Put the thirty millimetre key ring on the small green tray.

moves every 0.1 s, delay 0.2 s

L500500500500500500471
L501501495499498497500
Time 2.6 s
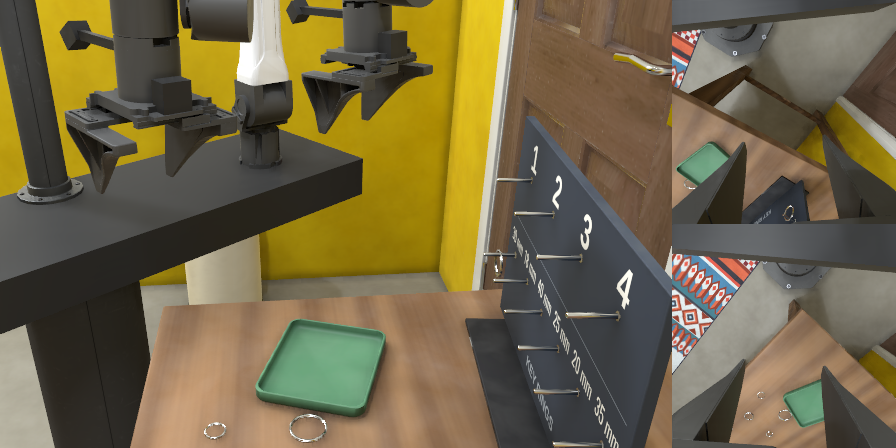C526 R451563408501600501572499570075 L505563454499600502572499569075

L504503488497496493500
L507506481494493489500
L508507478493492486500
L509507477493491484500
L510507476493491484500
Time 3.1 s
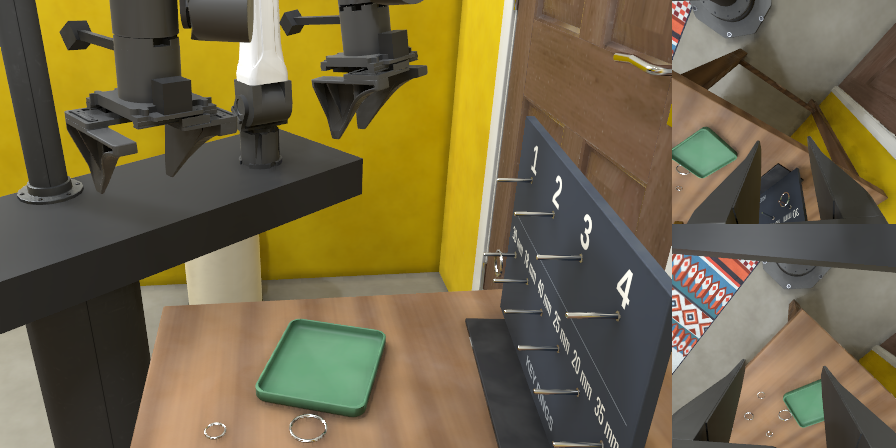C526 R451563408501600501572499570075 L507565449510600497567495574046

L511506477493491484500
L511506477493491484500
L511505477493490484500
L511505477493490484500
L511506478493491485500
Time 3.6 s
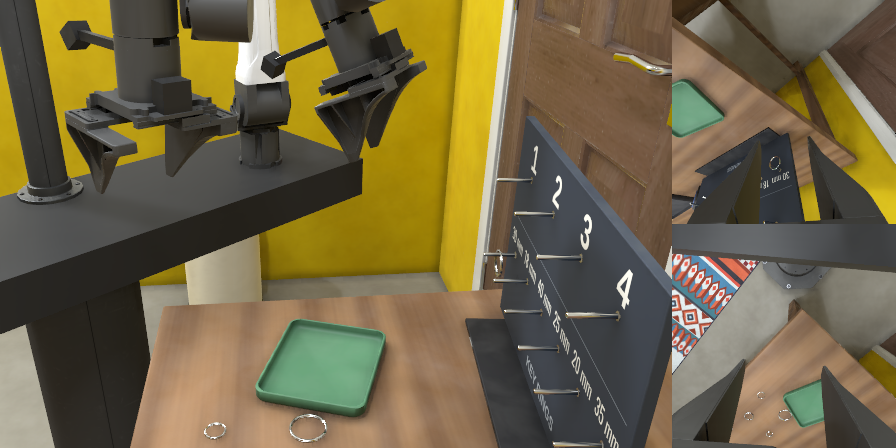C526 R451563408501600501572499570075 L512568437537592490553488584046

L511509479494491485500
L512510479494490485500
L512510478494490484500
L513509479494491484500
L513509480494491485500
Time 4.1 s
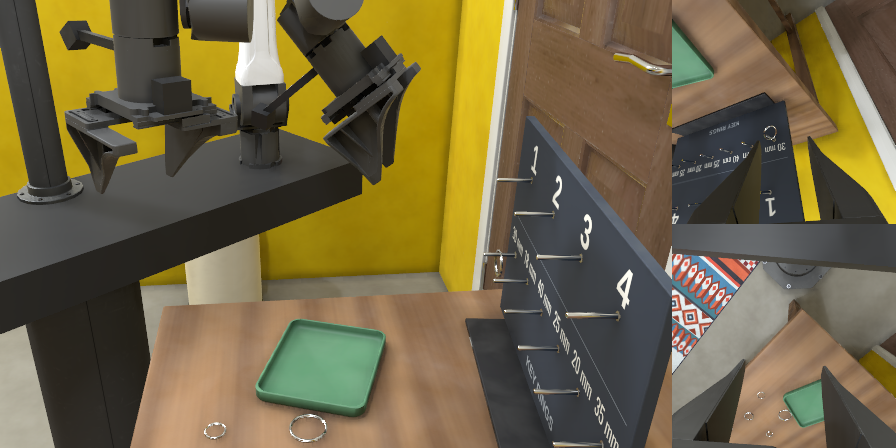C526 R451563408501600501572499570075 L517571427559579487537488592046

L514509481493491485500
L514509481493491485500
L515510482494491484500
L517511483494490484500
L519512485494491485500
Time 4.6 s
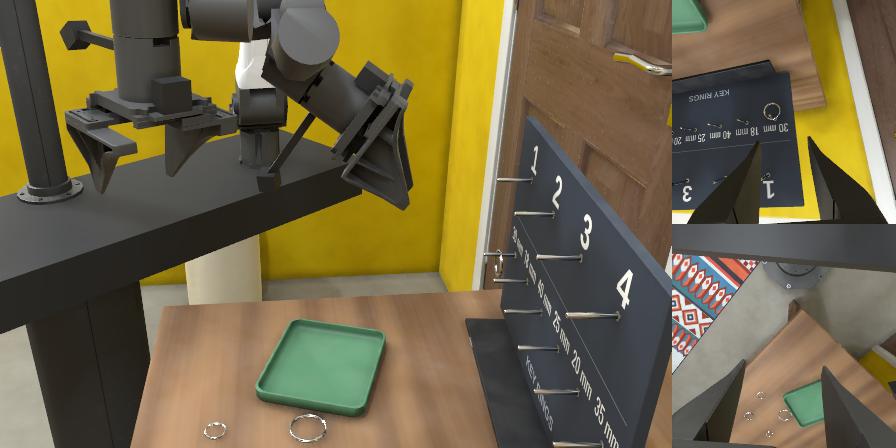C526 R451563408501600501572499570075 L525575415582557490517492598046

L523513486494491486500
L522513488495494490500
L520513493498496494500
L515509498
L510506500
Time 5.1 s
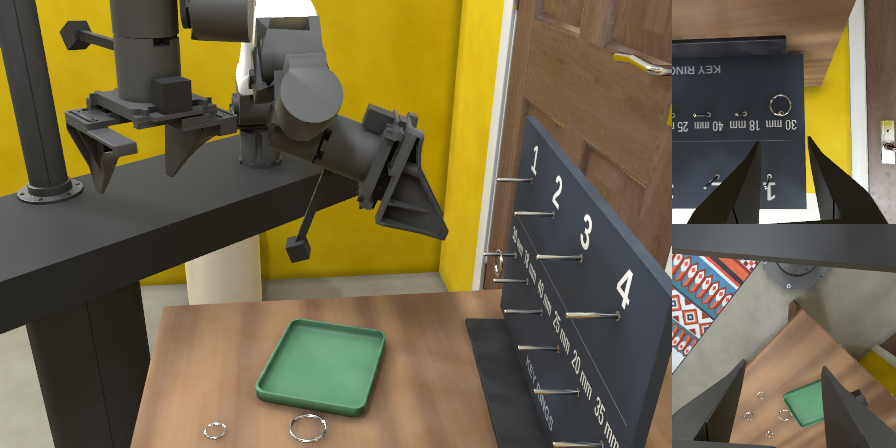C526 R451563408501600501572499570075 L534580408593538497503499600046

L505504500500500500500
hold
hold
L501504501
L506509500502500501500
L511514498503501501500
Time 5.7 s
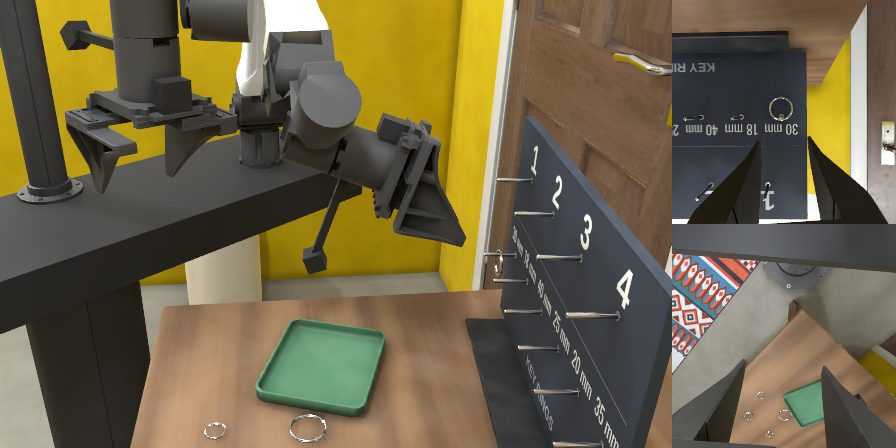C526 R451563408501600501572499570075 L538581408593536498502501600046

L518517497504501502500
L521517496504501502500
L522514496504501502500
L519511496503501502500
L514507497502501501500
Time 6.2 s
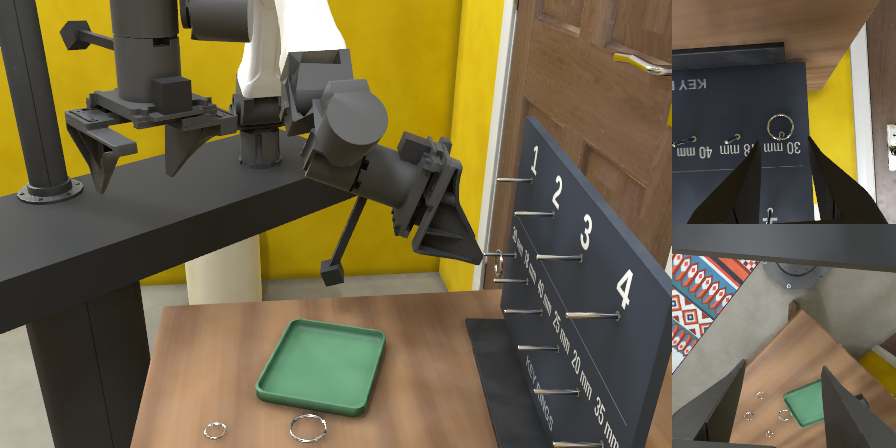C526 R451563408501600501572499570075 L544587407593538500502495600046

L509504498
hold
hold
hold
L502501499500500500460
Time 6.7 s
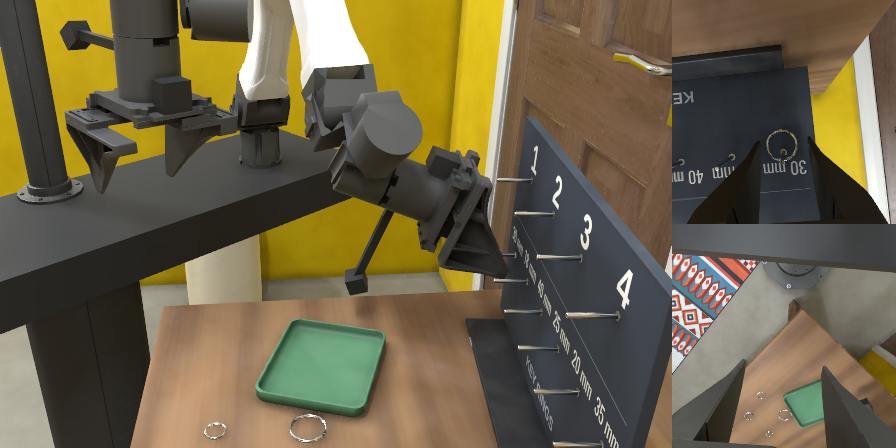C526 R451563408501600501572499570075 L550590407592539500503492600046

L502502499500500500460
L501501498500500500465
hold
hold
hold
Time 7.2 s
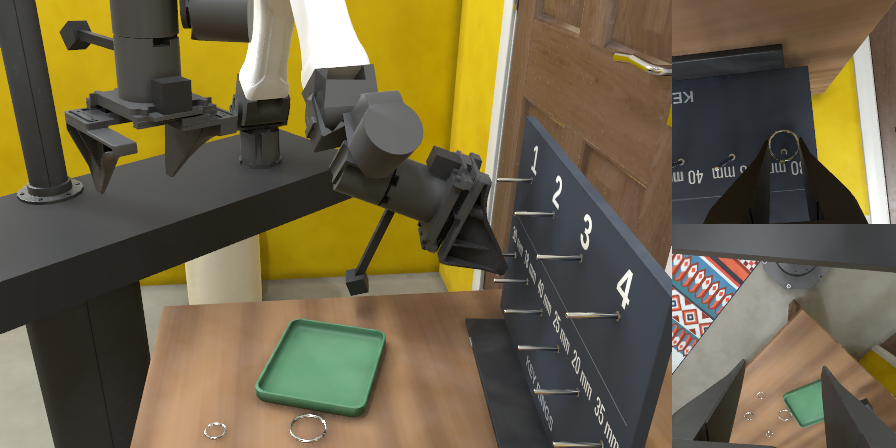C526 R451563408501600501572499570075 L550590406592539500504492600029

L497498500
L492494500
L487492499
L481491495499500501500
L474493492499500505500
L471495491499499511500
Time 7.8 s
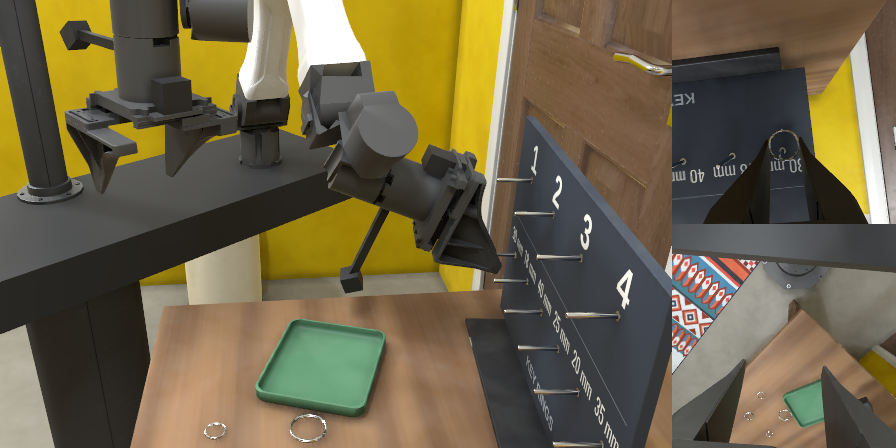C526 R451563408501600501572499570075 L547589407592539501503491600029

L473497491498499515500
L477499491498499518500
L480503492500499519500
L479505491500500519500
L479506492500500520500
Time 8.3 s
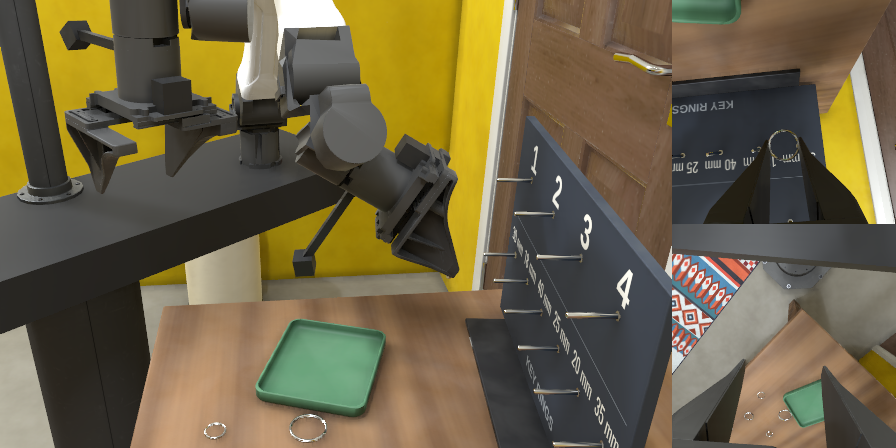C526 R451563408501600501572499570075 L535588403582557501504493600029

L479506492500499520500
L481506490500498520500
L481506490500499520500
L481506491499499519500
L481506491499499519500
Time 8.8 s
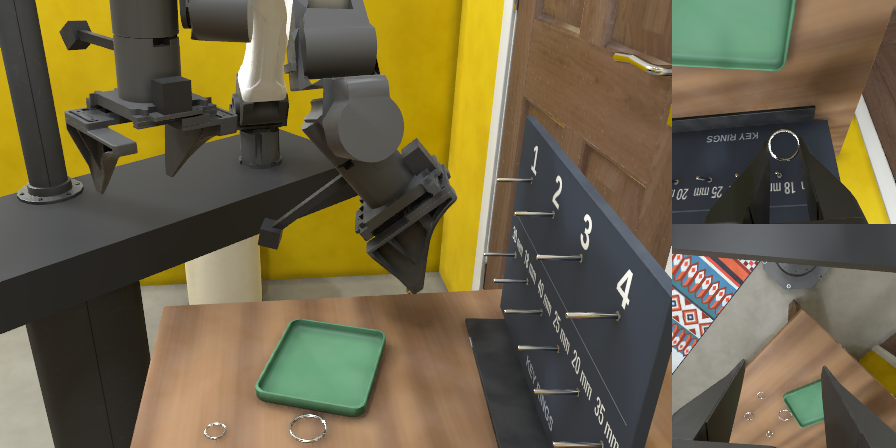C526 R451563408501600501572499570075 L526590399562579501505495600029

L481506490500499520500
L482506490500499520500
L481507490500499520500
L482508491499499519500
L482508490499498519500
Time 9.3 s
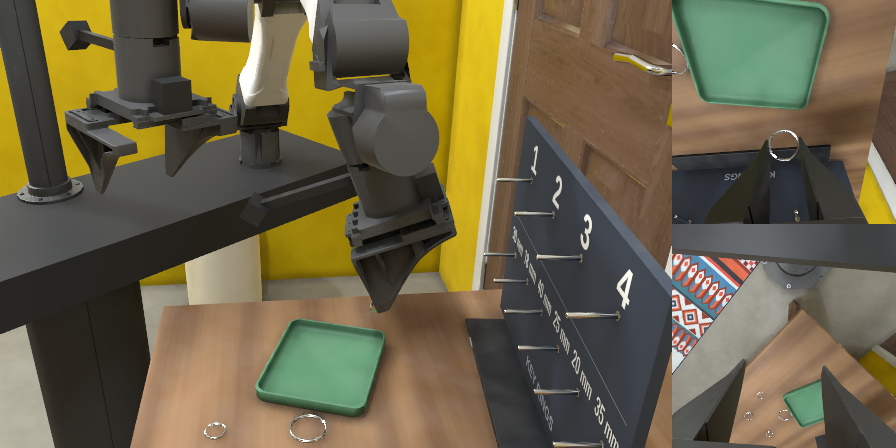C526 R451563409501600501572499570075 L515592394529596501505497600029

L482509490500498520500
L483512489499499520500
L484514490499499518500
L488515492499499513500
L492517493499500508500
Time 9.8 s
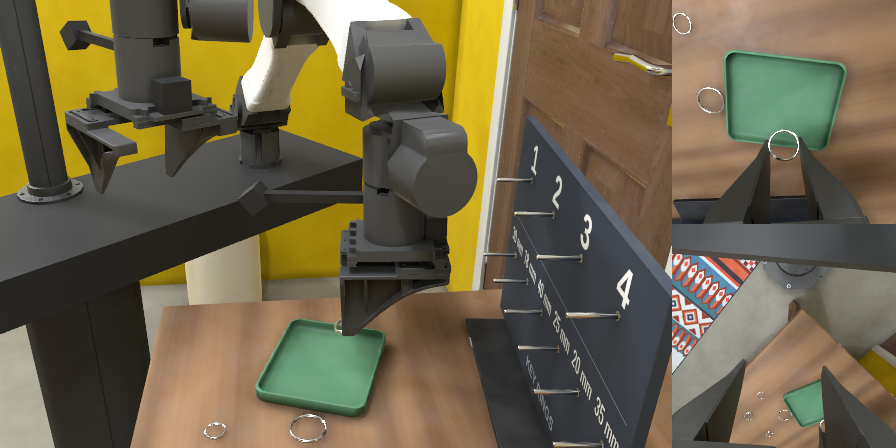C526 R451563409501600501572499570075 L506597389495600502504498600029

L496514495
L500512497499500502500
hold
hold
hold
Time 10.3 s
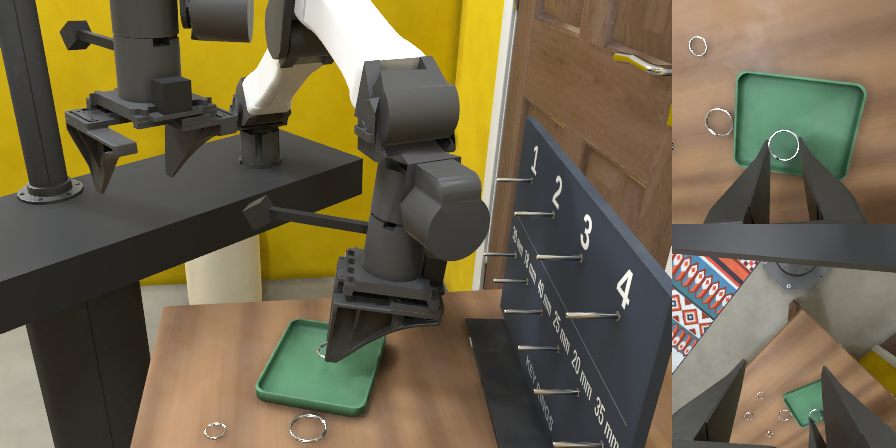C526 R451563408501600501572499570075 L502602386482598500503501600029

hold
L498511503503500503500
L498515503505500504500
L499515502505500504500
L501509499502500503500
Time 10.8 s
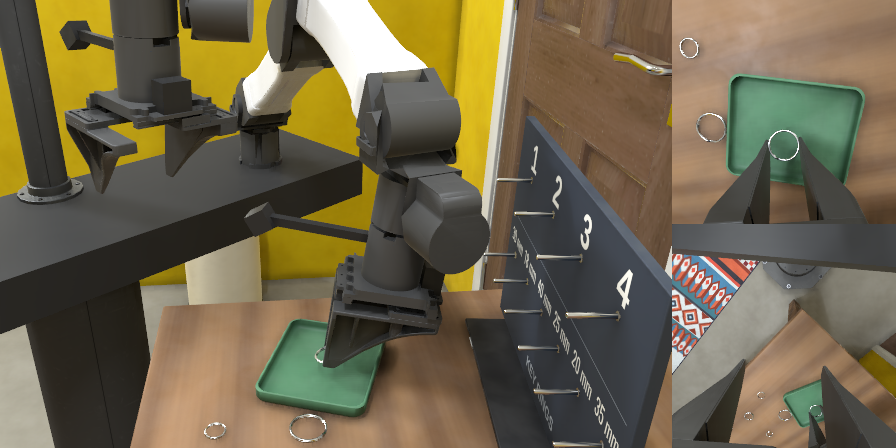C526 R451563408501600501572499570075 L502603386481598501503500600029

L501504498500500503500
L501503498
hold
hold
L501497497
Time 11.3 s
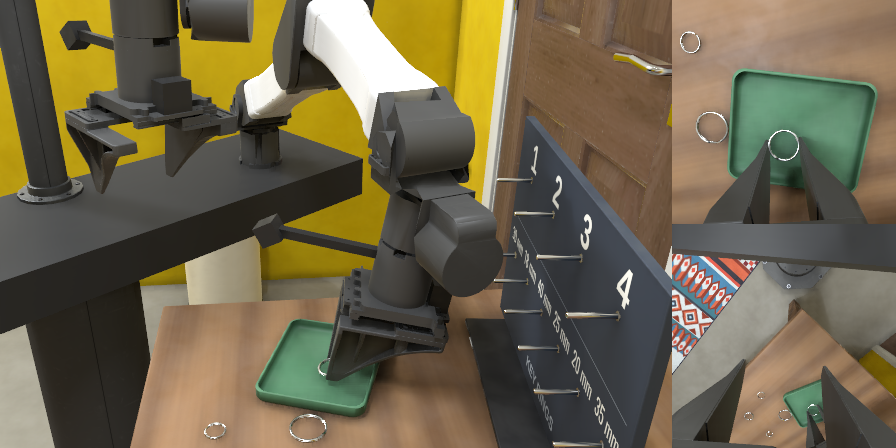C526 R451563408501600501572499570075 L501609388475596507503493600029

hold
hold
L502500498499500500512
hold
L500500499499501500500
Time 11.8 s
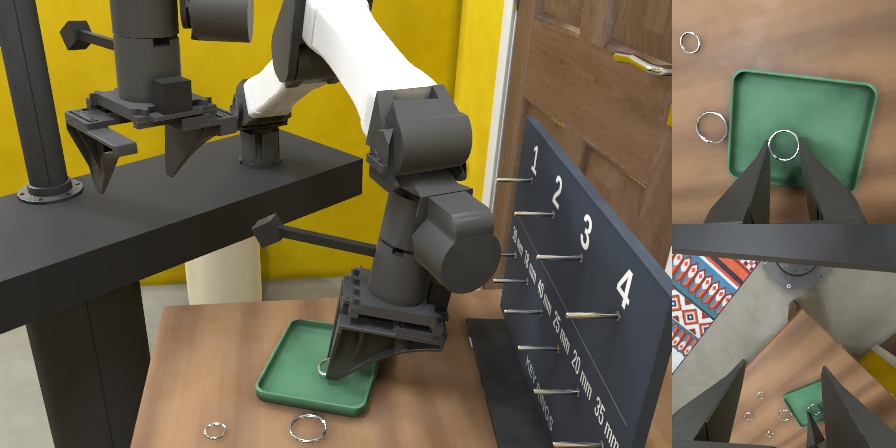C526 R451563408501600501572499570075 L501608387475597507503494600030

hold
L502498499
L500495502
L498488506500500501500
L500477511497500500500
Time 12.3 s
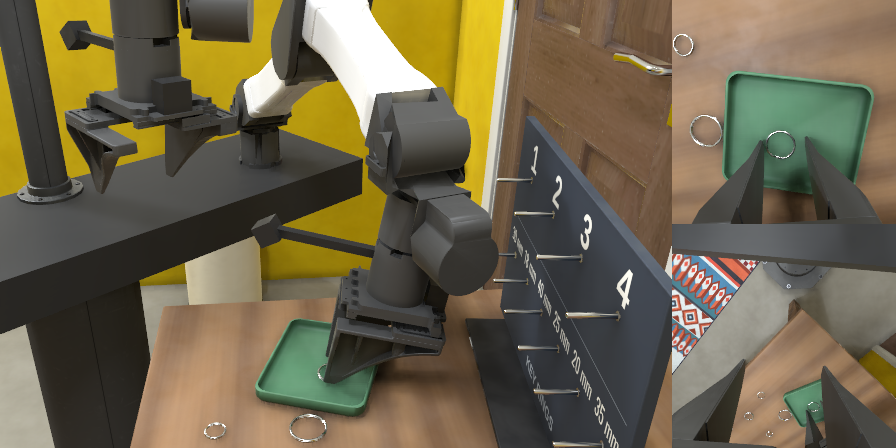C526 R451563408501600501572499570075 L502607387476597506504495600041

L499470520495500499500
L501469524493500498500
L501475528493500498500
L501485525495500499500
L499492520498501500500
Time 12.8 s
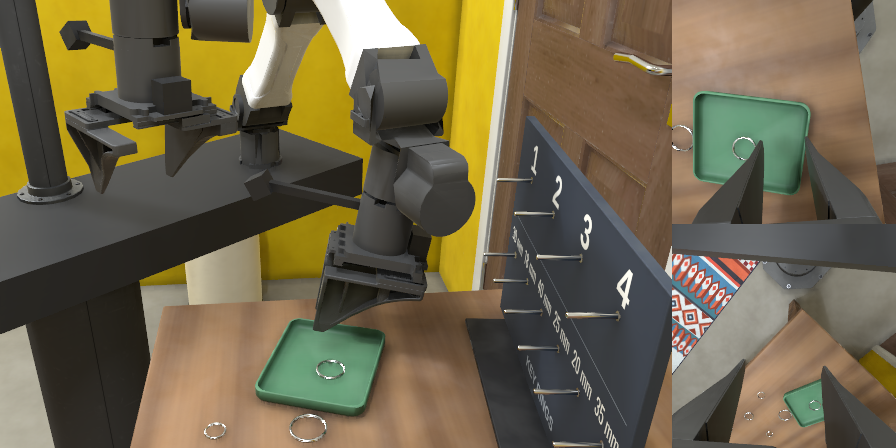C526 R451563408501600501572499570075 L502596394478597498503503600041

L498495511499501500500
L498495508
hold
L499497503500500501500
hold
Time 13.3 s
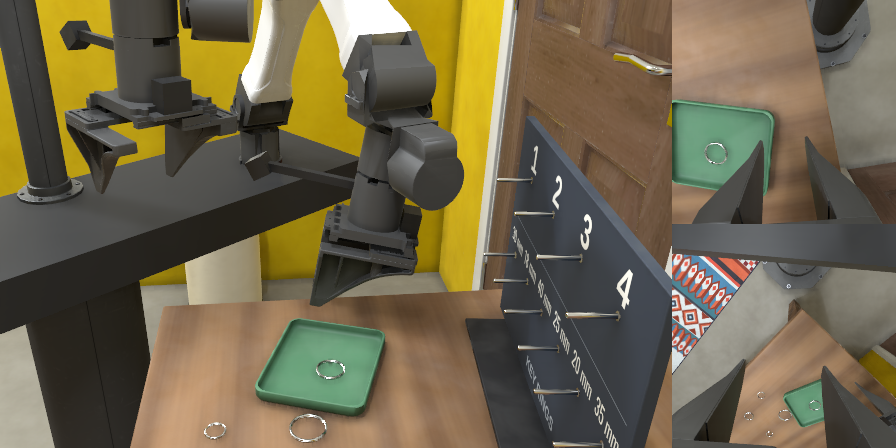C526 R451563408501600501572499570075 L502593400480598493504508600041

hold
hold
hold
hold
hold
L499504504
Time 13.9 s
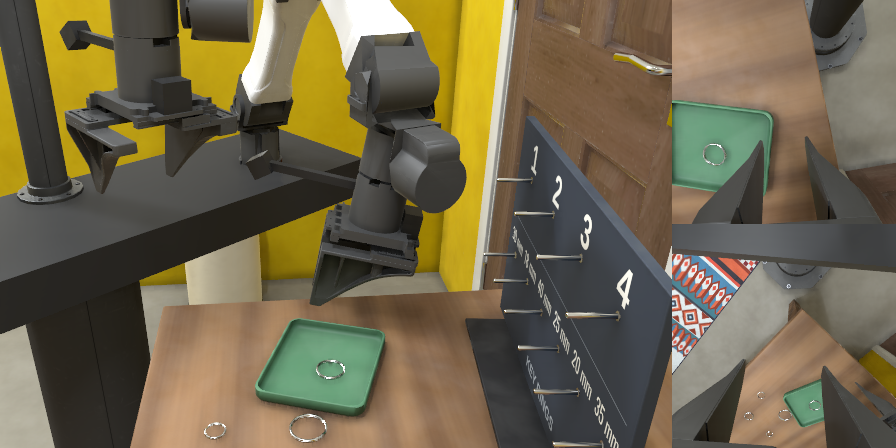C526 R451563408501600501572499570075 L502591400481598490504511599041

hold
hold
hold
hold
hold
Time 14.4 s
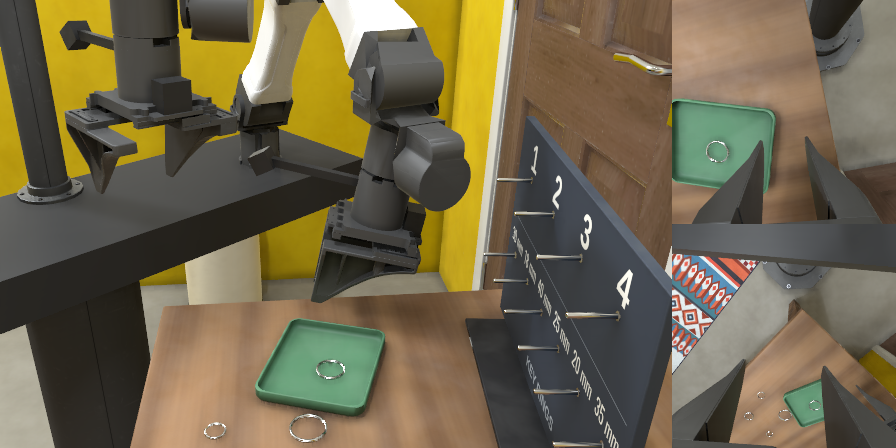C526 R451563408501600501572499570075 L502592402480598492504509600041

hold
hold
hold
hold
hold
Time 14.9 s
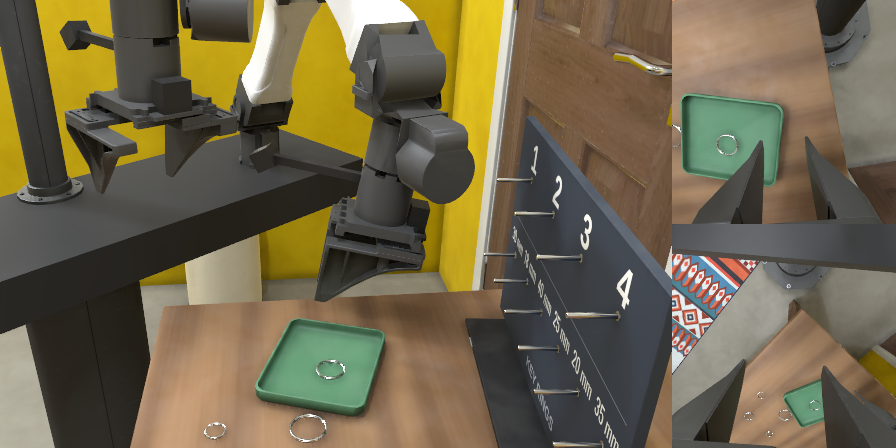C526 R451563408501600501572499570075 L502592401480598492504509600041

done
